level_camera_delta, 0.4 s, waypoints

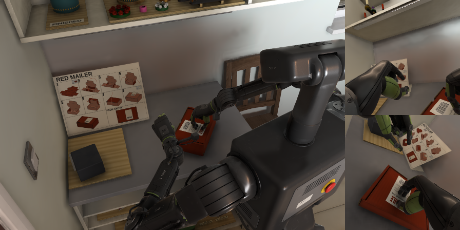R 94 923 953, -4 100 2, -92 -4 38, 16, tips 15 32 124, 24 62 125, 6 62 125, -10 40 66, -21 39 59. L -52 838 911, 4 53 85, 50 72 -47, 10, tips 15 -29 125, 15 -65 126, 6 -44 74, -10 -40 66, -21 -39 60. Base. Camera 1794, -2 66 75, 100 3 0

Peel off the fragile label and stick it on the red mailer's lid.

R501510500500500500499t500500500m500500500r500501499l500500500 L473493496497526523501i500500500m500500499r500499500l500500500 B500500500
